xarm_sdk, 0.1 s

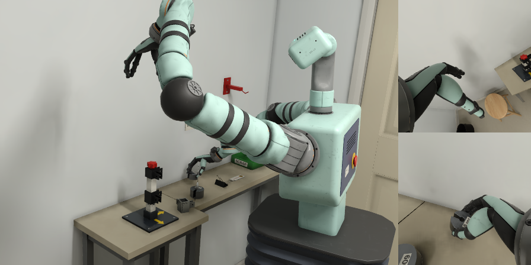R 618 -402 54, 22 55 -81, 93 -36 1, 39, tips 12 13 105, 18 65 105, 3 65 105. L 450 243 595, 0 0 -100, -100 0 0, 81, tips 13 10 103, 18 -89 104, 3 -89 105. Base. Camera -241 1282 826, 43 -85 -29, -88 -46 6
right.set_servo_cartesian([617.9, -402.4, 53.5, 179.5, -35.9, 69.3])
right.set_gripper_position(415)
right.move_thumb(12.0, 13.1, 104.6)
right.move_index(17.9, 64.9, 105.4)
right.move_middle(3.1, 65.2, 105.2)
left.set_servo_cartesian([450.0, 243.4, 595.1, 179.9, -0.1, -90.0])
left.set_gripper_position(850)
left.move_thumb(12.7, 10.3, 103.3)
left.move_index(17.8, -89.0, 104.3)
left.move_middle(3.4, -89.5, 105.3)
base.move(0.0, 0.0, 0.0)

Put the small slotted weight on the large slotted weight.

right.set_servo_cartesian([589.8, -382.9, 71.7, 179.6, -36.0, 77.2])
right.set_gripper_position(257)
right.move_thumb(14.8, 43.1, 95.8)
right.move_index(17.0, 44.7, 100.4)
right.move_middle(3.8, 53.2, 102.1)
left.set_servo_cartesian([449.7, 243.6, 595.1, 179.9, -0.1, -90.0])
base.move(0.0, 0.2, 0.0)
